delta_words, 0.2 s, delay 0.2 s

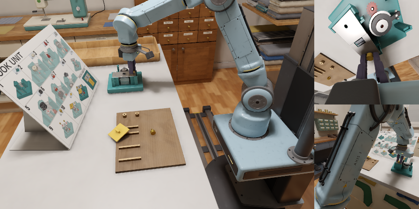R -116 454 870, 0 100 0, 29 0 96, 15. Camera 542, -2 59 81, 100 3 0

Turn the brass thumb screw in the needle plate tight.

R left 5 up 1 away 3 cw 49 close 6
